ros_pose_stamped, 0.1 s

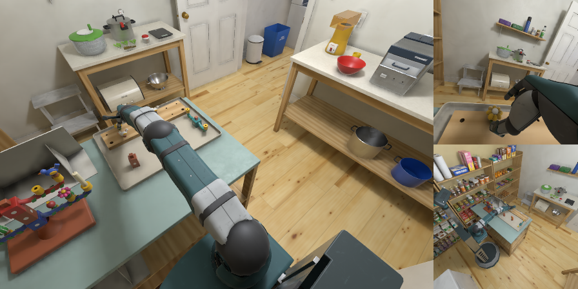R 909 9 82, 38 33 -87, 86 -47 19, 36, tips 15 11 125, 15 82 125, 6 43 74. Base. Head -40 49. Camera 0 123 776, 50 -43 -75, -64 -76 0
pose: {position: {x: 0.9095, y: 0.0092, z: 0.0817}, orientation: {x: -0.819, y: -0.512, z: -0.256, w: 0.041}}
gripper: {position: 0.0362}
thumb: {thumb_x: 0.0155, thumb_y: 0.0115, thumb_z: 0.1245}
index: {index_x: 0.0151, index_y: 0.0819, index_z: 0.1252}
middle: {middle_x: 0.0057, middle_y: 0.0435, middle_z: 0.0743}
base: {forward: 0.0000, left: 0.0000, turn_left: 0.000}
head: {pan: -0.700, tilt: 0.850}

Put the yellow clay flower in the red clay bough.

pose: {position: {x: 0.9105, y: 0.0104, z: 0.0788}, orientation: {x: -0.820, y: -0.511, z: -0.255, w: 0.041}}
gripper: {position: 0.0365}
thumb: {thumb_x: 0.0154, thumb_y: 0.0110, thumb_z: 0.1244}
index: {index_x: 0.0152, index_y: 0.0825, index_z: 0.1252}
middle: {middle_x: 0.0057, middle_y: 0.0435, middle_z: 0.0744}
